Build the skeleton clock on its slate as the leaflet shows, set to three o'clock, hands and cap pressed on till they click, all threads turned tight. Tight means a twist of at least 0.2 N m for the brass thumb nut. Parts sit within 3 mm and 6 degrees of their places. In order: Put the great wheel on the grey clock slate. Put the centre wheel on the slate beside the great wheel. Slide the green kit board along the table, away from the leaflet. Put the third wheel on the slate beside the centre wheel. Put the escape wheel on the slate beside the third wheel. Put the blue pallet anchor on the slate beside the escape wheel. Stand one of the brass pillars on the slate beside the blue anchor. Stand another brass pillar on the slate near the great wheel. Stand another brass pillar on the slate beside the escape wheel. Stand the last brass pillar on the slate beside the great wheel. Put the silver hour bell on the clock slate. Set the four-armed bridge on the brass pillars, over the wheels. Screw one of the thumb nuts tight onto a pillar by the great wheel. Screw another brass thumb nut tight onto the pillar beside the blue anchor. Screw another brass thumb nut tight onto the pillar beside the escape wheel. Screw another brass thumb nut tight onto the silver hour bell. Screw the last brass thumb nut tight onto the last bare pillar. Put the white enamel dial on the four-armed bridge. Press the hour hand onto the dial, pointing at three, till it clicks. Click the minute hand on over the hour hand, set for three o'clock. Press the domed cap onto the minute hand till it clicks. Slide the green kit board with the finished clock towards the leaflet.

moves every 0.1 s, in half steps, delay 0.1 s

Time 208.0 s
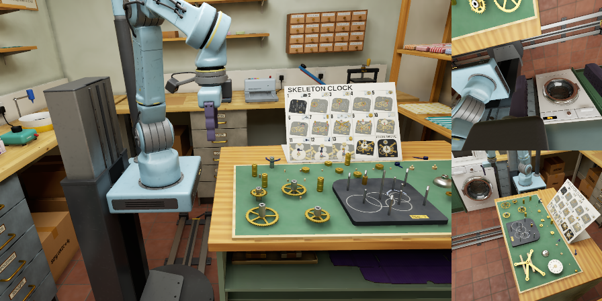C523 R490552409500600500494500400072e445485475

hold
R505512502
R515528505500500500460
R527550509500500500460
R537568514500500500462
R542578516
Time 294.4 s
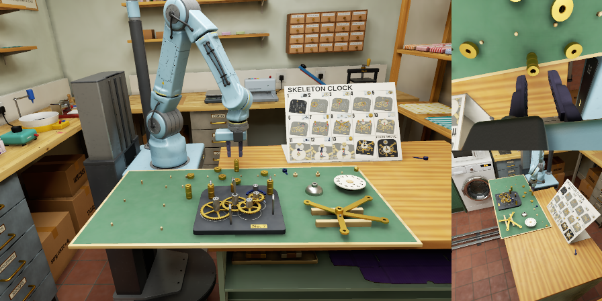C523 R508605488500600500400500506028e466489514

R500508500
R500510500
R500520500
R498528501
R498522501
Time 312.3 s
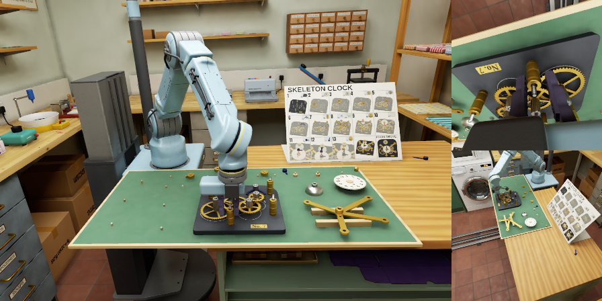C523 R500608405500600500400500508024e470514468

R504490500
R503476501
R502456499500500500504
R502430499
R508418505
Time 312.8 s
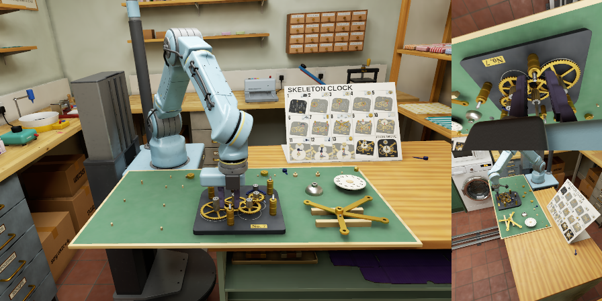C523 R500600405500600500400500508027e470512470

R534434523
R564464540e517486528
R582496548
R584514552
R584526554
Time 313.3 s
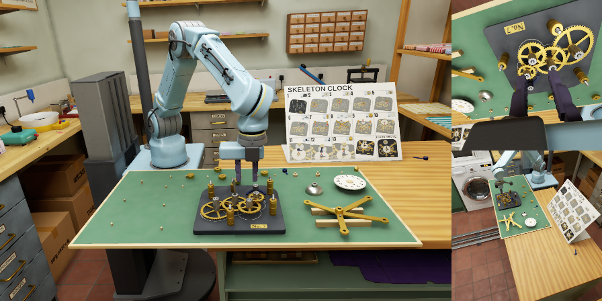C523 R514589414500600500400500508028e473507477

R584528552
R583528550
R584528552
R582528552
R581530551
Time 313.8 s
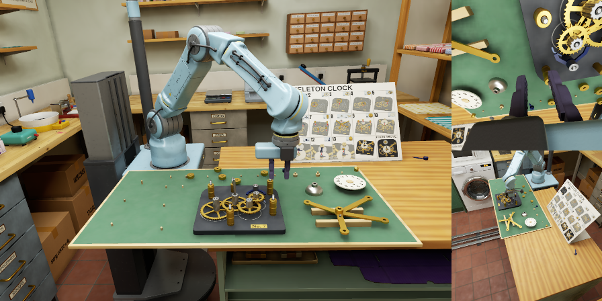C523 R537597429500600500400500508028e485511482

R581530551
R583530550
R575528544
R565528542
R546526530
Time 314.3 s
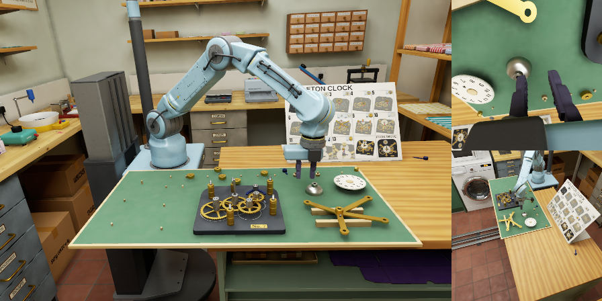C523 R559605443500600500400500508028e499519487

R528522517
R511514507
hold
R500500500
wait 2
R504504500
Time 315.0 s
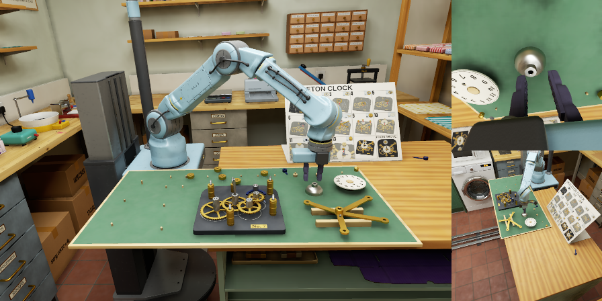C523 R564609446500600500400500508028e504522489

R511508500
R508510499
R502510499
R500512500
R500514500
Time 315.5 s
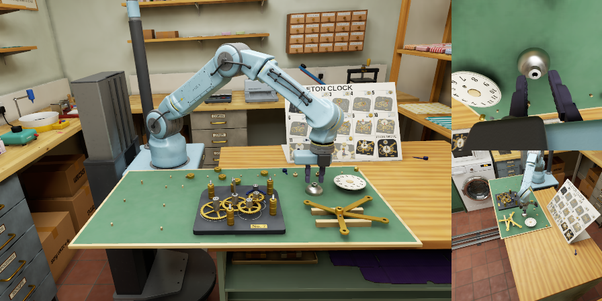C523 R565611446500600500400500508028e505524488

R498512501
R496508501
Re496500495
hold
hold
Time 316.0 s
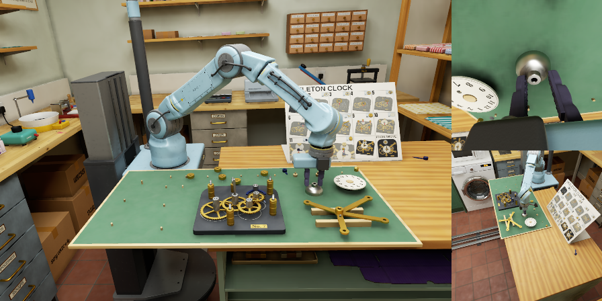C523 R565614447500600500400500508028e505525488

R500500500500500500472
hold
hold
hold
hold
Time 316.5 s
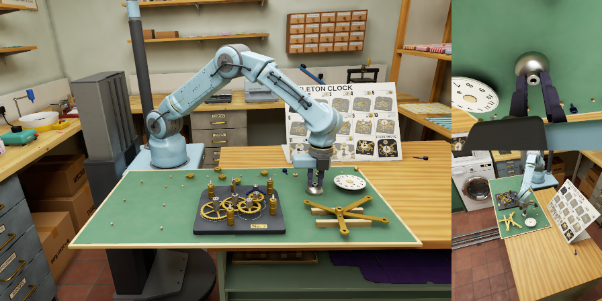C523 R565614446500600500400500508017e505525487

hold
hold
hold
R500478500
R496452501
R478428500
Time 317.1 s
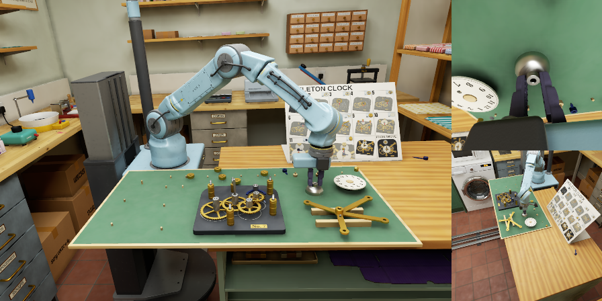C523 R565612446500600500400500508017e505524488

R457422499
R429432499
R411450502
R399468500
R396480501
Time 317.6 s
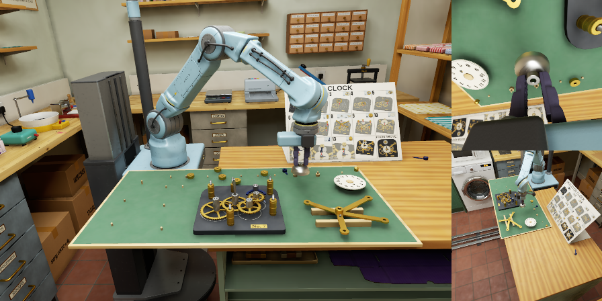C523 R550595446500600500400500508017e492510492

R394486502500498500500
R394488502
R396490501
R397494500e438468513
R402504501e445476508
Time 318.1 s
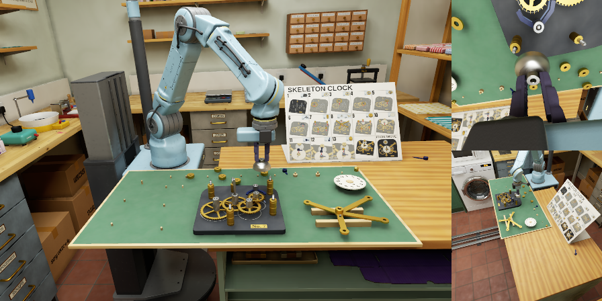C523 R522591446501600500400501508017e474497497

R416516500
R445526502
R472528500
R491520499
hold
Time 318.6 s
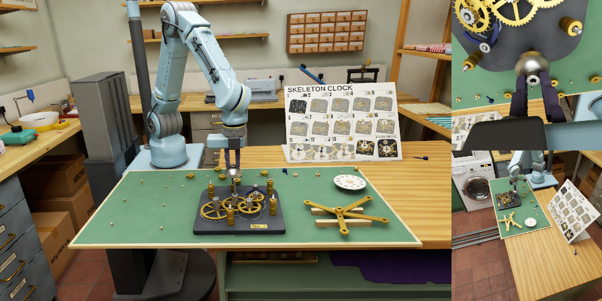C523 R503596446500600500400500508017e465493497

hold
hold
hold
R500502500
R500504500
R500508500
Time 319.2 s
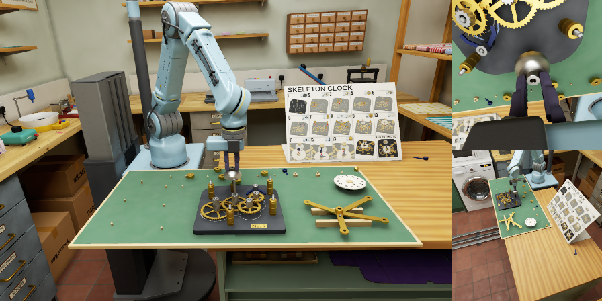C523 R503597446500600500400500508017e466494497

R500510500
R500510500
R500510500
R500510500
R500510500
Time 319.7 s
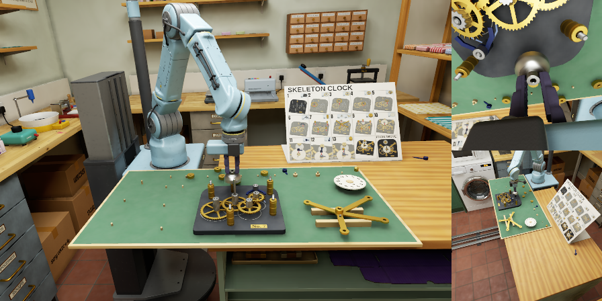C523 R503600445500600500400500508017e467495495

R501510502
R501512502
R500512500
R500510500
R498510501
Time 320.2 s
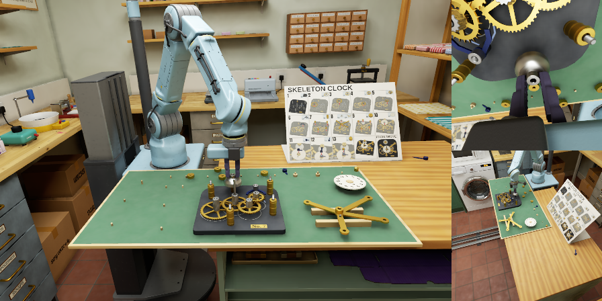C523 R503603446500600500400500508017e468496494

R500510500
R500510500
R500510500
R500512500
R500512500
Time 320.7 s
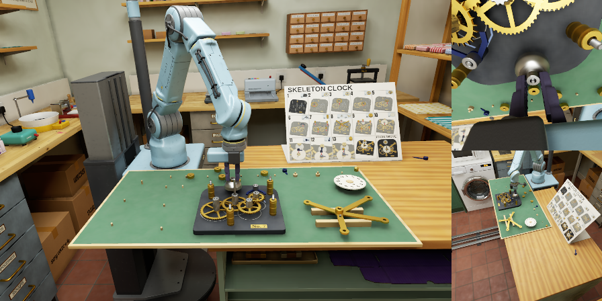C523 R503606446500600500400500508017e469497493

R500510500500498500510
R500506500500498500506
hold
hold
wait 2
R502496499
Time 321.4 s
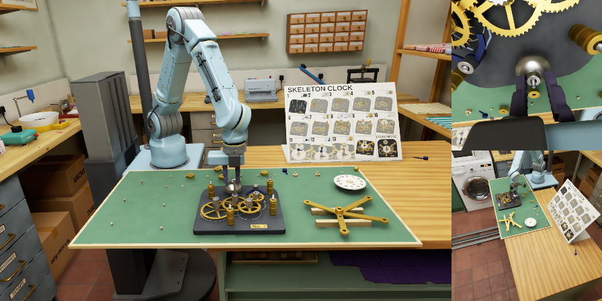C523 R503608446500600500400500507023e470498491

R502490499
R502474499
R504452499500500500507
R514428492498496501500
R530418484496490501500
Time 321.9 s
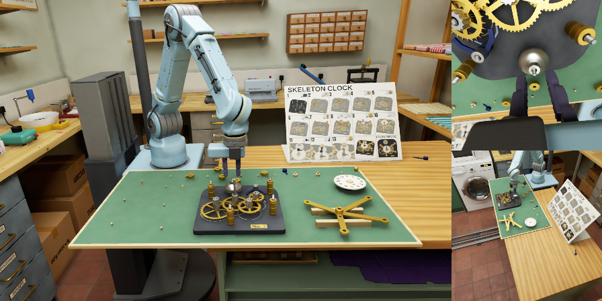C523 R504600445500600500400500506029e468496494

R557438470496484500500
R582468456496480500500
R594500449496480500500
R597522451496480500500
R594532449496478500500
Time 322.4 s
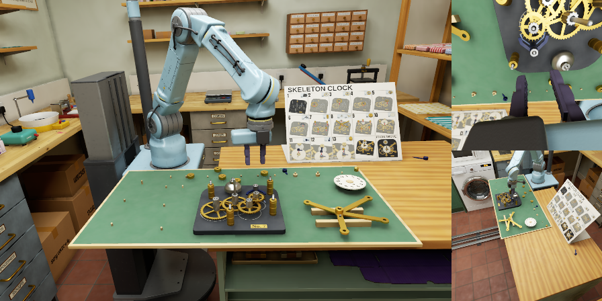C523 R523589436500600496400500490030e473498493

R594534449493478498500e556560449
R593534452493480498500
R594534449495480498500
R596536449495480498500
R594536449494480496500
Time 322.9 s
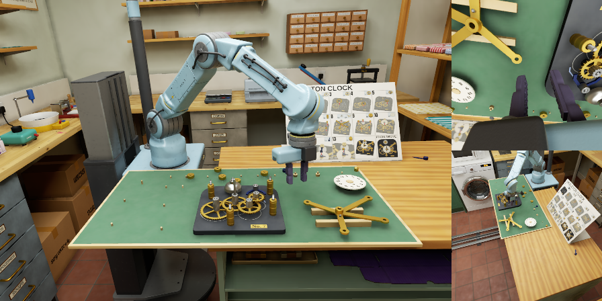C523 R549598423502600491404500471030e490516480

R587536454494480496500
R576534458495482498500
R556532468495486498500
R535528480497492499500
R517514489
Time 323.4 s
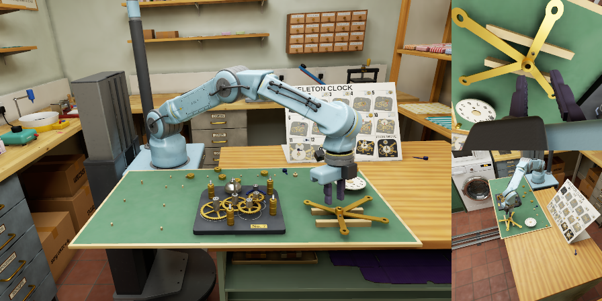C523 R568607413506599488410500456030e504540472

hold
hold
hold
R501506504
R505508507499498498500
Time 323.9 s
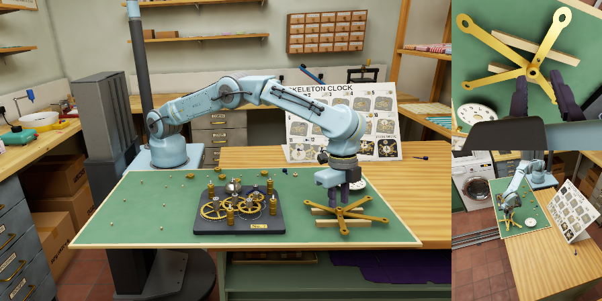C523 R570608412506599488410500455030e506544471

R504510505
R501512502
R500516500
R500518500
R497516499
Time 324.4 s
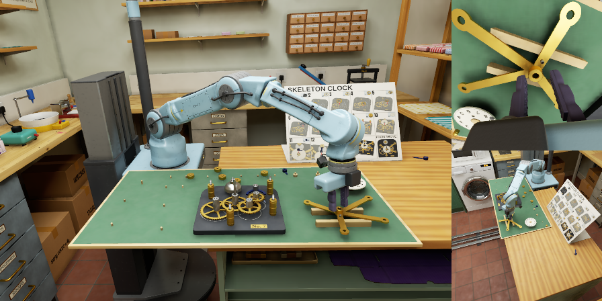C523 R571611413507599487411500455030e506544471

R497510499
hold
hold
R500500500500500500470
hold
hold
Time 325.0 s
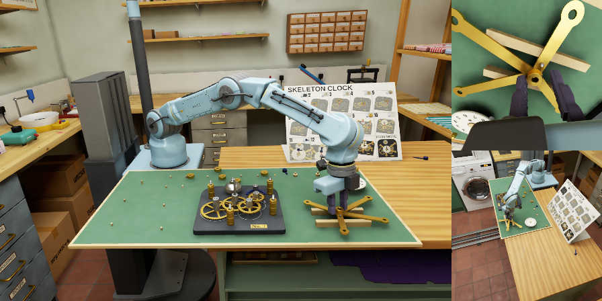C523 R570613413507599488411500455030e506545471

hold
hold
hold
hold
hold
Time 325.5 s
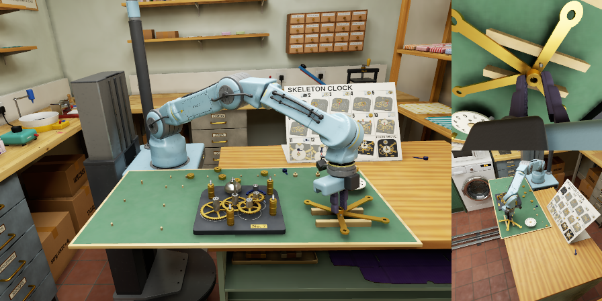C523 R570613413507599488411500455019e506545471

R496478501
R486454503
R462434506
R437432513
R417442519
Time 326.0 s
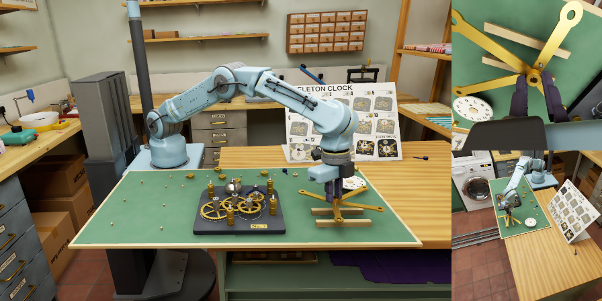C523 R564603414507599487411500455019e503537472

R403456522
R399468521
R399472521e428426523
R397474522e428434523
R396474520e430442529
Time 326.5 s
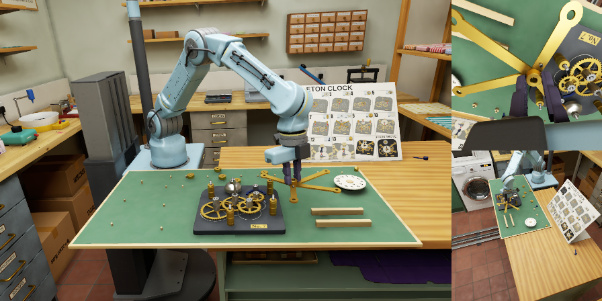C523 R538593419507599487411501455019e484513479

R399474521e433448532
R399476521e435452533
R403482520
R416492517
R440506512
